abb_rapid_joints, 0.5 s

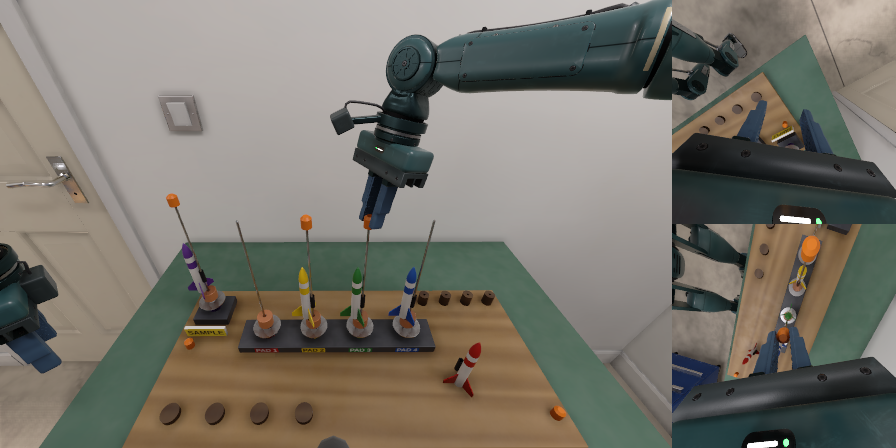R joints 125 21 -119 82 138 -78 108, 474 -60 339, -13 21 -97, 87 49 0, 17. L joints 96 89 -90 123 93 -97 -11, 326 393 228, -3 3 -100, 71 70 0, 47. Torso joints 411. Base. Head 0 35. Camera 116 -1 576, 82 -1 -57, -1 -100 0
T_ROB_R: MoveAbsJ [125.2,21.0,-118.6,81.9,138.5,-77.9,108.2], vmax, fine, tool0;
T_ROB_R: g_MoveTo 16.8;
T_ROB_L: MoveAbsJ [96.0,89.1,-90.0,123.2,93.0,-97.3,-11.3], vmax, fine, tool0;
T_ROB_L: g_MoveTo 47.2;
Set_torso [410.6];
Set_base [0.0,0.0,0.0];
Set_head [-0.5,35.0];

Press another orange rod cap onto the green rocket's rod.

T_ROB_R: MoveAbsJ [126.0,19.7,-119.0,81.8,137.6,-78.8,109.3], vmax, fine, tool0;
T_ROB_R: g_MoveTo 32.8;
T_ROB_L: MoveAbsJ [96.1,89.1,-89.9,123.2,93.1,-97.5,-11.3], vmax, fine, tool0;
Set_base [-0.1,0.1,0.0];
